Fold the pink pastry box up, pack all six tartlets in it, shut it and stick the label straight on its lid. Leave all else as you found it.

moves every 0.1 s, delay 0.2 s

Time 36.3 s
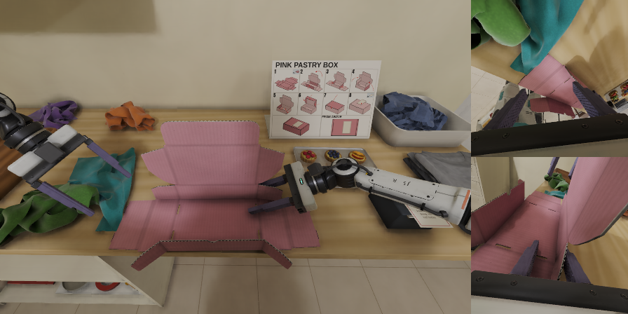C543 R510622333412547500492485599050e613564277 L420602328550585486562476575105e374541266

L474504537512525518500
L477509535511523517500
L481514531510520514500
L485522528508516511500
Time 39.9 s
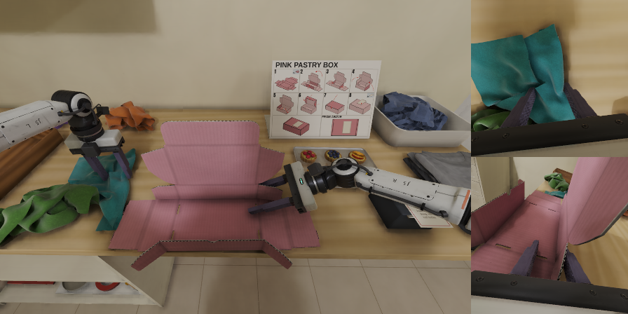C543 R510622333412547500492485599050e613564277 L401625359500600500599500512066e391546286

L500502501500500500497
hold
L500501501500500500497
hold
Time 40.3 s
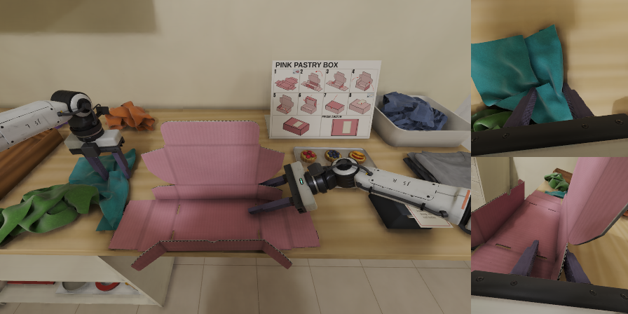C543 R510622333412547500492485599050e613564277 L402625359500600500599500512060e391546286

L500501501499500500497
hold
L500501501500500500497
hold
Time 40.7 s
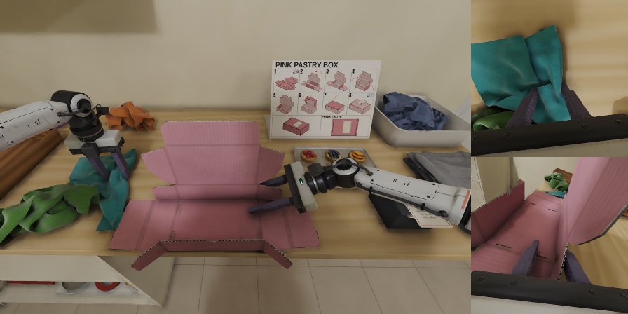C543 R510622333412547500492485599050e613564277 L402625359500600500599500512055e392546286

L500501501500500500497
hold
L500501501500500500497
hold
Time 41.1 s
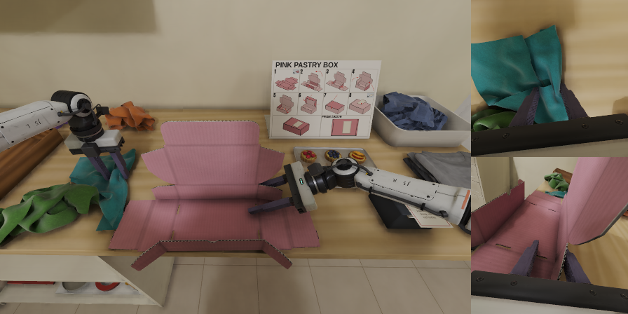C543 R510622333412547500492485599050e613564277 L402625359500600500599500512049e391546286

L500501501500500500497
hold
L500501501499500500497
hold
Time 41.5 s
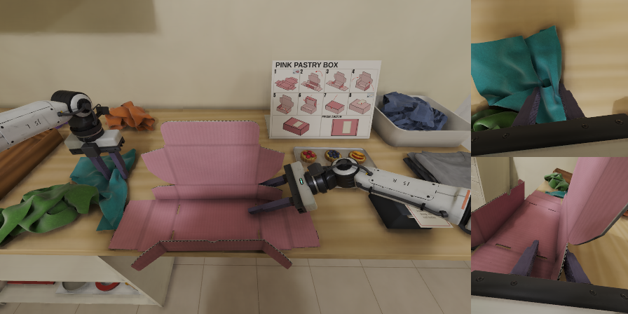C543 R510622333412547500492485599050e613564277 L402625359499600500599500512043e391546286

L500501501500500500497
hold
L500501501500500500497
hold
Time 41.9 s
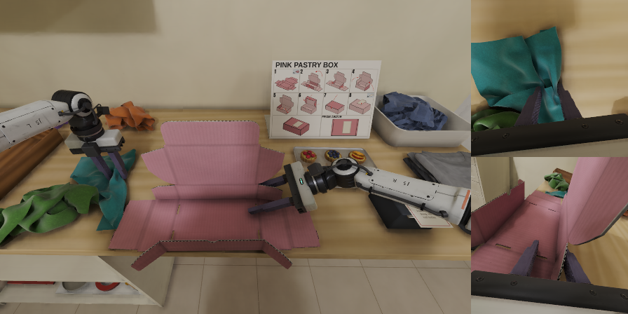C543 R510622333412547500492485599050e613564277 L401625359499600500599501512037e391546286

L500501501500500500497
hold
L500502501500500500497
hold
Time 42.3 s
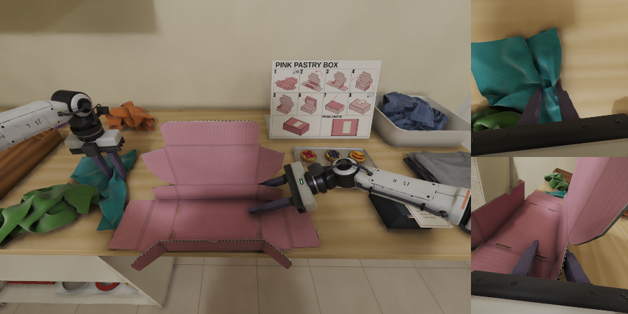C543 R510622333412547500492485599050e613564277 L401625359499600500599501512031e391546286

L500501500499500500497
hold
L500501501500500500497
hold
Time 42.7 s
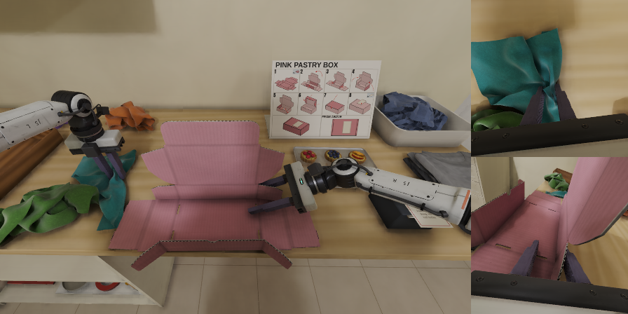C543 R510622333412547500492485599050e613564277 L401625359499600500599501512025e391546286

L500501501500500500497
hold
L500501501500500499497
hold
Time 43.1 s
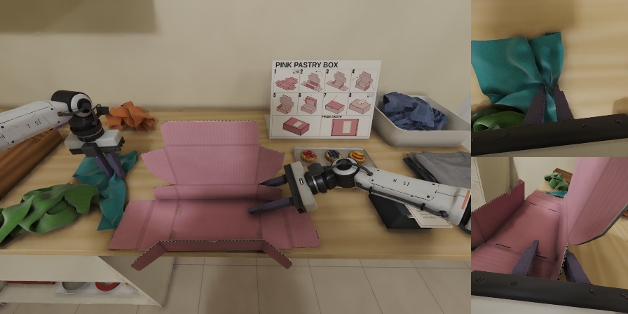C543 R510622333412547500492485599050e613564277 L402625359499600500599501512019e391546286

L500502501500500500497
hold
L500501501499500500497
hold
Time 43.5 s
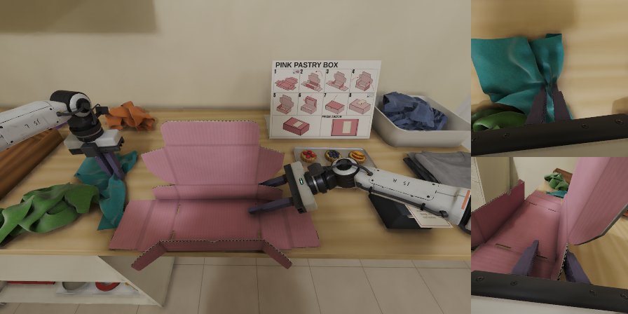C543 R510622333412547500492485599050e613564277 L402625359500600500599500512014e391546286

L500501501500500500497
hold
L500502501500500500497
hold
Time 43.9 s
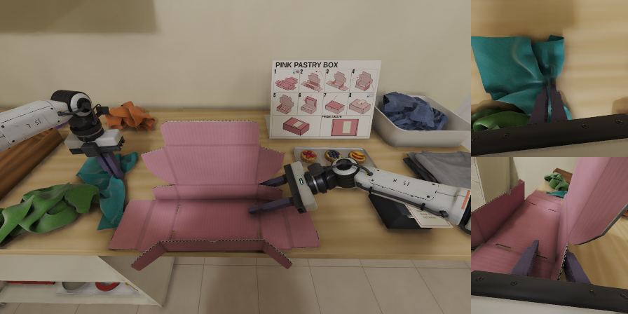C543 R510622333412547500492485599050e613564277 L402625359500600500599500512007e391546286

hold
L499485507503496502500
L497468513506493503500
L496461516508492503507e494481497
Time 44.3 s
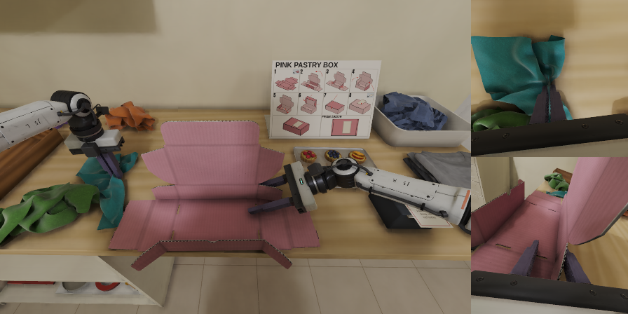C543 R510622333412547500492485599050e613564277 L402625359500600500599500513005e391545285

L494463516508491502500e495480498
L490465517508491502500e496484497
L485467518509491502500
L479471520510490502500
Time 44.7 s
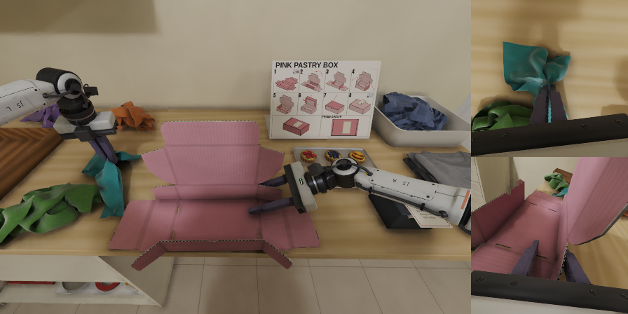C543 R510622333412547500492485599050e612564277 L399608366495599512597502526006e389537284

L474476521510490502500
L471480521510490501500
L470481521510490501500
L469482520510490501500
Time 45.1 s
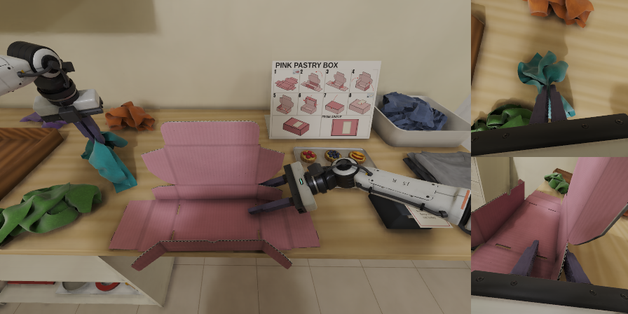C543 R510622333412547500492485599050e612564277 L391597373490597524592500538006e388535283

L469482521510490501500
L468482521510490501500
L469482521510490501500
L469482521510490501500
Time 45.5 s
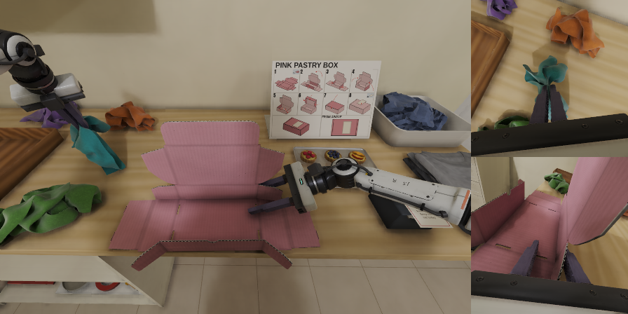C543 R510622333412547500492485599050e613564277 L376587382484591537584493553006e388532283

L471483519510491501500
L482490512506494501500
L493498505
hold
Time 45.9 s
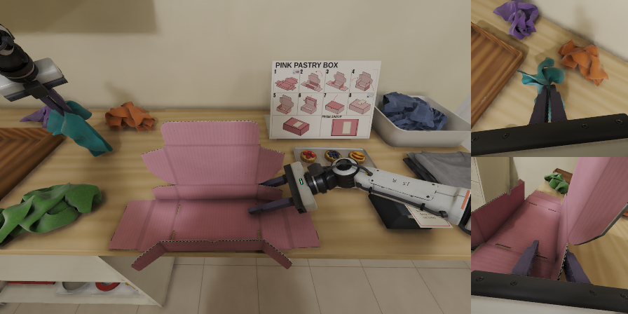C543 R510622333412547500492485599050e612564277 L364580390478586546577486562006e390531285

hold
hold
L500501501500500500500
hold
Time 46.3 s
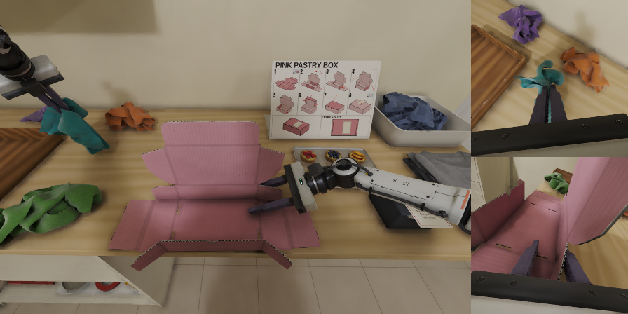C543 R510622333412547500492485599050e613564277 L363579391477585547576486563006e391531286

hold
hold
hold
hold
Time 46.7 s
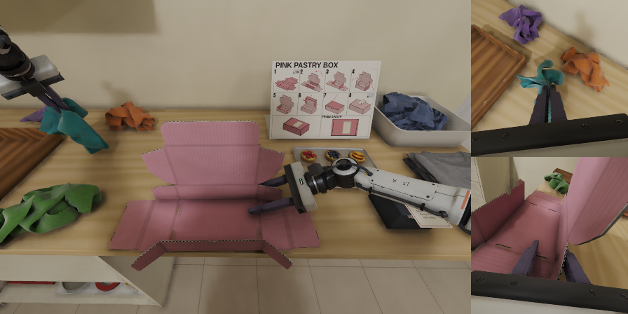C543 R510622333412547500492485599050e613564277 L363579391477585548576486563006e391531285

hold
hold
hold
hold
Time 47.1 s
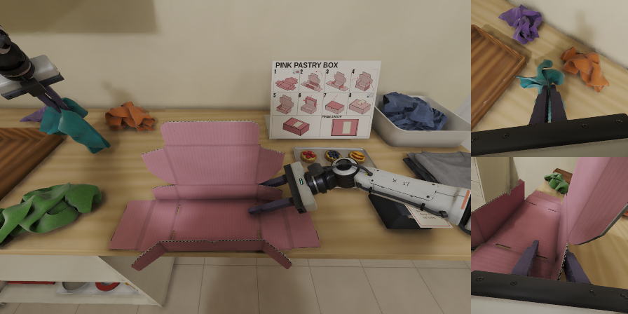C543 R510622333412547500492485599050e613564277 L363579391477585548576486563006e391531285

hold
hold
hold
hold
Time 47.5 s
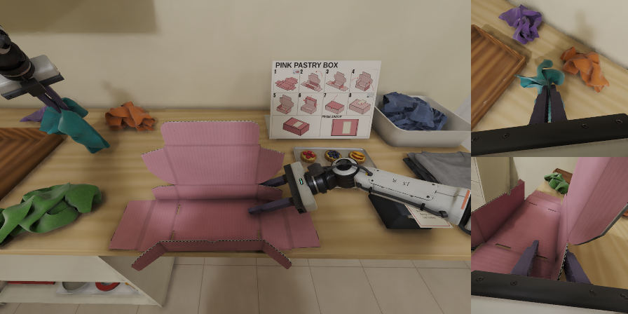C543 R510622333412547500492485599050e613564277 L363579391477585548576486563006e391531285

hold
hold
hold
hold
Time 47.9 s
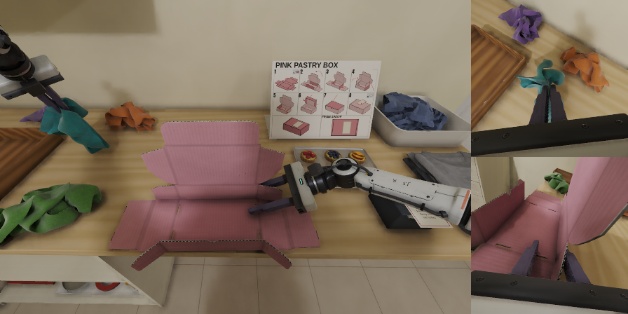C543 R510622333412547500492485599050e613564277 L363579391477585548576486563006e391531285

hold
L502502500
L514507493501499500500
L525512485501498499500
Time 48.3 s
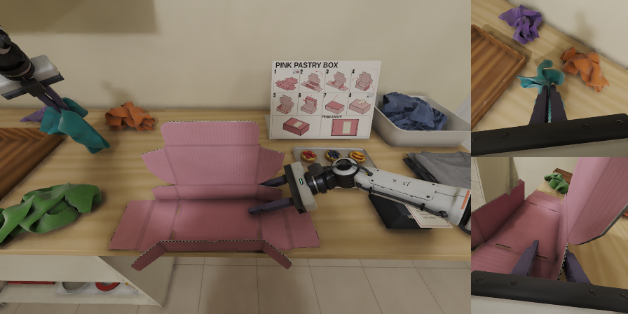C543 R510622333412547500492485599050e613564277 L363579391477585548576486563006e391531285

L528515483501497498500
L525516485
L517518491500499499500
L507520497500499499500
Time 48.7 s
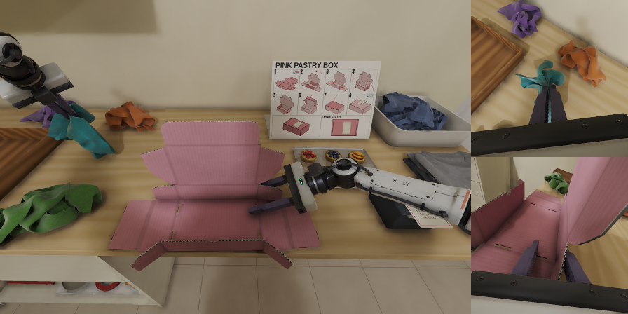C543 R510622333412547500492486599050e613564277 L371582385476584549574484565006e383533278

L497524504500499499500
L490528509
L486531512
L484532513
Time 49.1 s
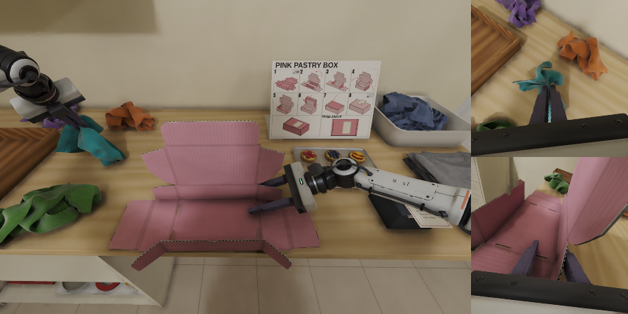C543 R510622333412547500492486599050e612564277 L374592384476584549573483566006e382537277

L485532512
L488531509
L492529507
L494528505500500500539
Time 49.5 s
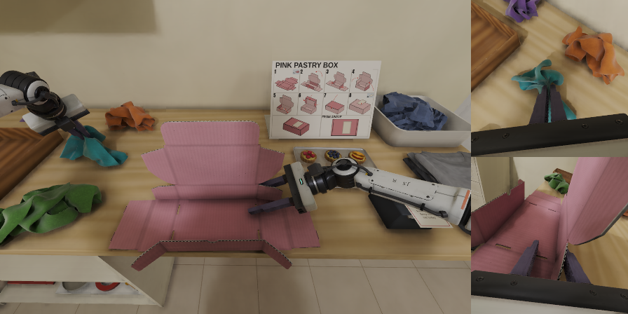C543 R510622332412547500492486599050e613564277 L369605388476584548573482566006e385542281

L495527504
L497525503
L498516502
hold
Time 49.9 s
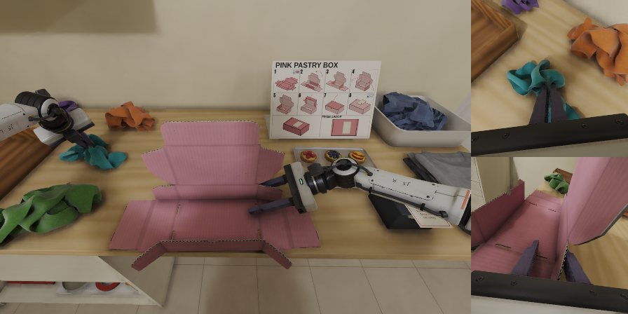C543 R510622332412547500492486599050e613564277 L365618390476584548573482566006e390549284

hold
hold
hold
hold
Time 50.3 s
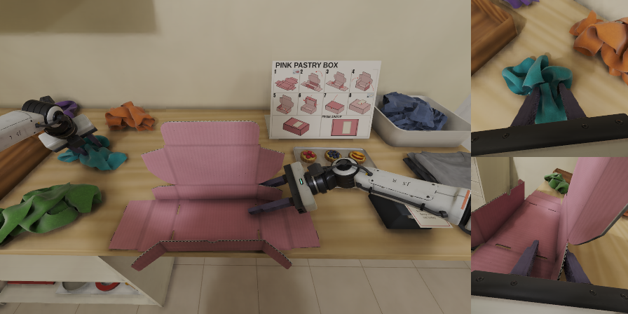C543 R510622333412547500492486599050e612564277 L365620390476584549573482566045e391549285

hold
hold
L500502502
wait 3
L502483497500500500503
L504465493500500500505
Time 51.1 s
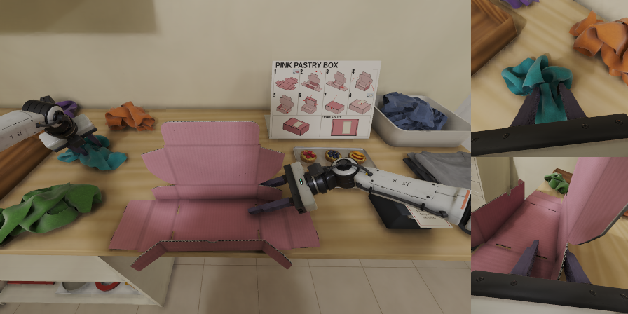C543 R510622332412547500492486599050e612564277 L365621390476584549573482566045e391549285

L505460490500499499500
L508466488499499498509
L512475485497498494500
L517485479495496490508
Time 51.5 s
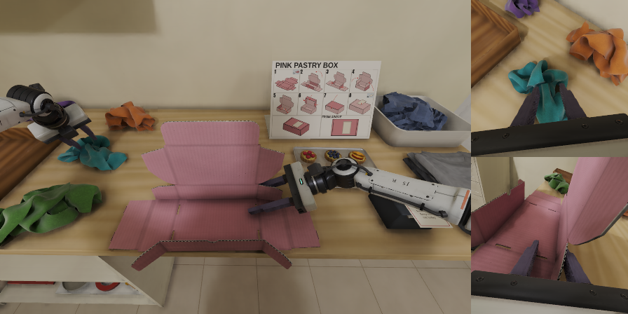C543 R510622333412547499492486599050e612564277 L367606387476584549572482567054e383542279

Re499502500 L529492465492493482500e486490483
L540494453489490475509
L545495447488488472500
L546495445488488471508
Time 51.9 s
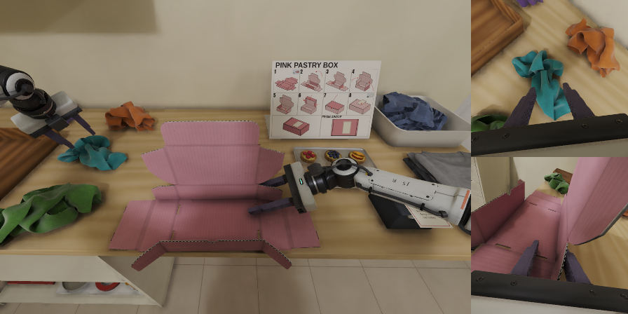C543 R510622332412547499492486599050e612564277 L377599374490591540562474574071e377538271

L546496444487488471500
L547495445487489470509
L547497445487489470500
L547498445487489471508
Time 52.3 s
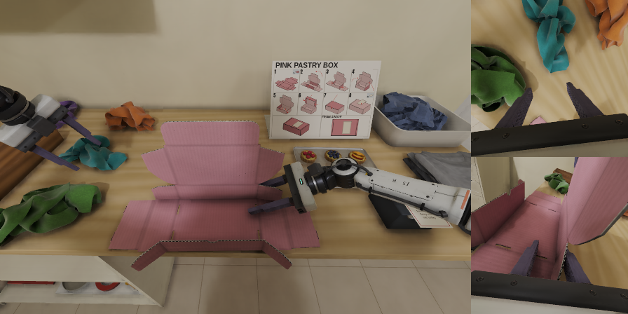C543 R510622333412547499492486599050e612564277 L397597350524594525534467588088e369539257

L548501446487489471500
L548504446488489471507
L548508447488489472500
L549511448488489472507
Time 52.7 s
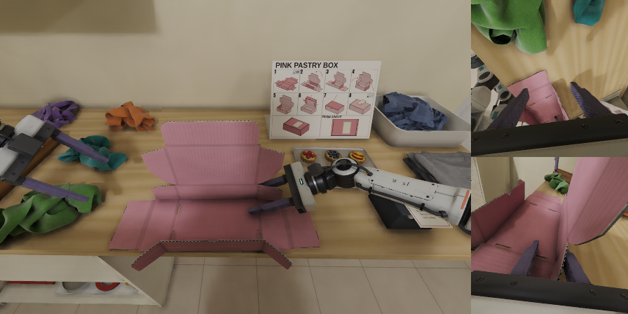C543 R510622332412547499492486599050e612564277 L418596325558580517505475597103e364539238

L549512448488489472500
L544511452490489475500e500494470
L526507471493493485500e500499483
L508503491497498494500
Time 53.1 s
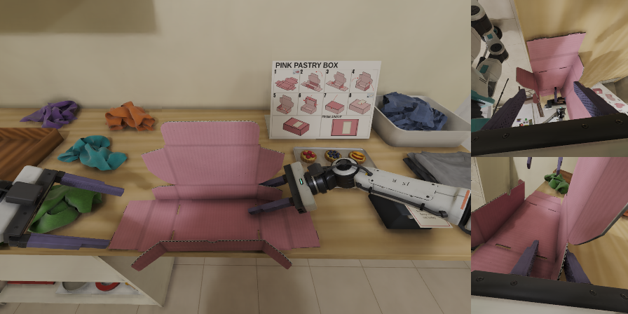C543 R510622332412547499492486599050e613565277 L439600302582554517483494598110e363536222

hold
hold
L500522502500497500506
L501542503500493500510
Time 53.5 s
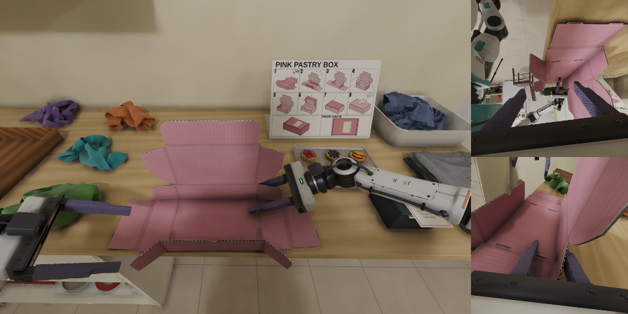C543 R510622332412547499492486599050e613564277 L443601297586547519479500598110e363536221

L500542505500493500500
L499531508500494501504
L497519518499494501500
L495509528499494500504
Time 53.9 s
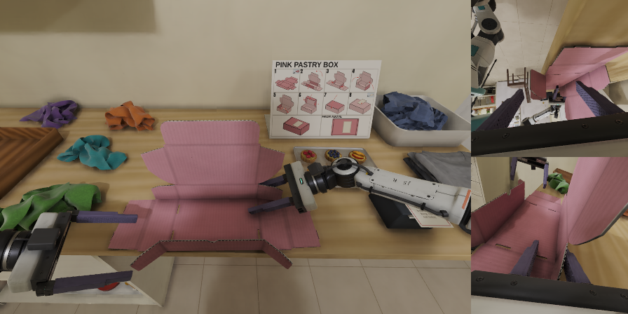C543 R510622332412547499492486599050e613564277 L443615298585547526471500596124e363539226

L494503538500493500500
L495501544500493501500
L501500546e504508529
L506501544500500500500e507508537
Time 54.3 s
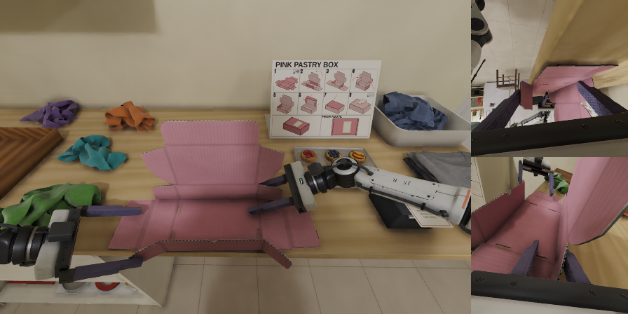C543 R510622333412547500492486599050e613564277 L441619311582547534462500592128e364543235

L510501527500512500500e510509540
L511500508500524500488
L511501497500526500500
L512501491500522501465
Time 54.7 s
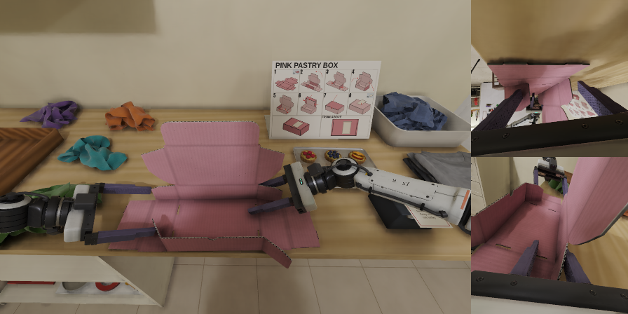C543 R510622332412547500492486599050e613564277 L444619325585547524473500596128e368547252

L512501486500513501500
L511501485500504500460
L515502489500500500460
L521502494500500500460
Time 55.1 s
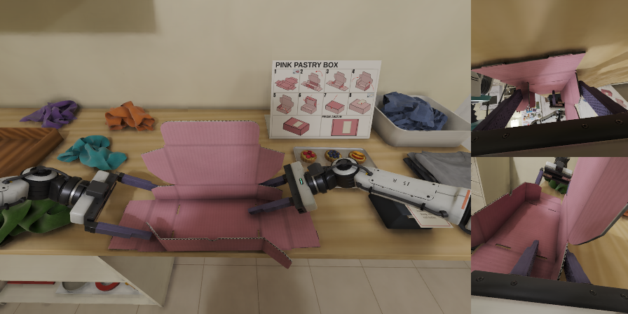C543 R510622332412547499492486599050e613564277 L449619321588547500500500600128e371549258

L528502497
L533502499500501499490
L533503501500501499507e508502515
L532504501500500500513
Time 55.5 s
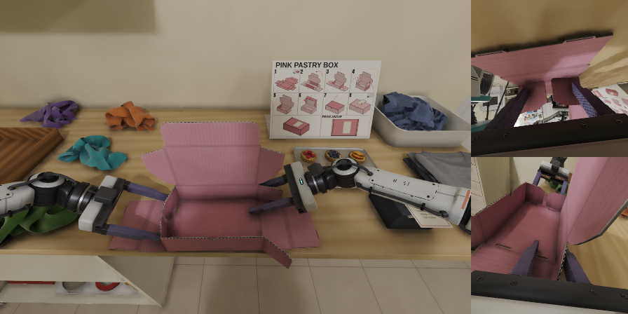C543 R510622333412547500492486599050e613564277 L458619318588547500500500600101e372549260

L522502502
L510501502
hold
hold
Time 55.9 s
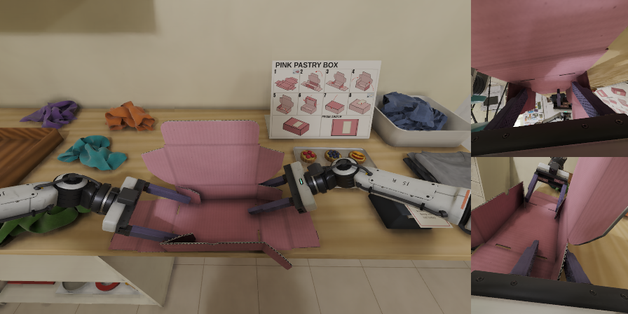C543 R510622332412547499492486599050e612564277 L468620318588547500500500600100e374550264

hold
hold
L483499501
L467497501
L462497499
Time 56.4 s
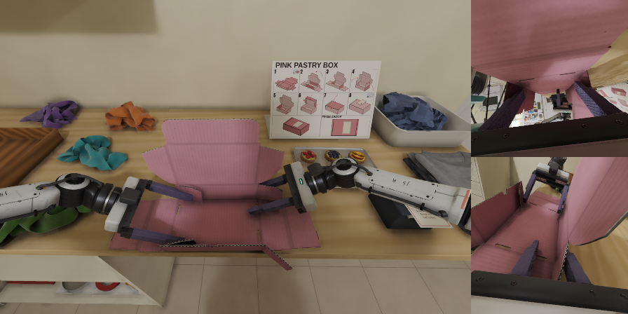C543 R510622332412547499492486599050e612564277 L466620318588547501500500600116e373550263

L469497497
L480497492499499500500
L490497485499498500500
L496497476500496500500
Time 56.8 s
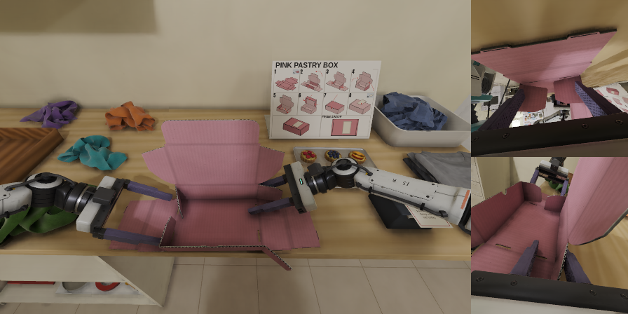C543 R510622332412547499492486599050e613564277 L453618316588547501499500600116e369548256

L500496472500495500500
L505496479500496500500
L511497489499498500500
L517498497499498499500
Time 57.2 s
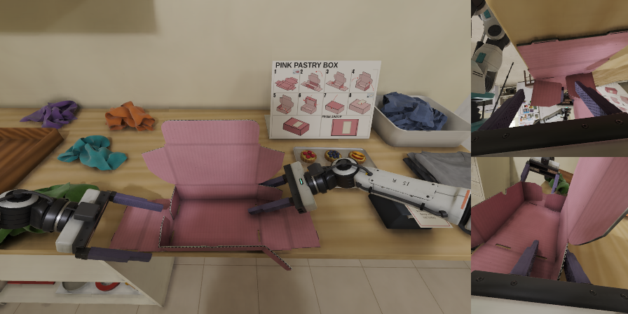C543 R510622333412547499492486599050e612564277 L453616306588548507492499600116e365545244

L519499504500498499500
L513500513500499500500
L506500521
L502500522e505500517
